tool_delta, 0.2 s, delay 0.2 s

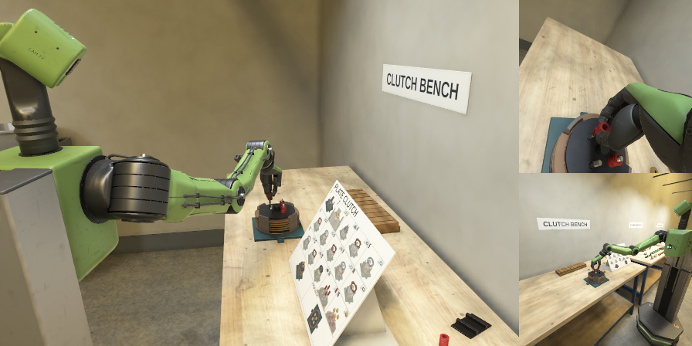R 14 512 1288, 0 100 0, 44 -1 90, 10, tips 15 35 124, 24 61 125, 6 58 125, -11 43 55. Base. Camera 646, -2 32 95, 100 5 0

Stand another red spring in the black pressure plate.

R500500507500500500490t501510497i499494498m500495497r500500500 B500500500
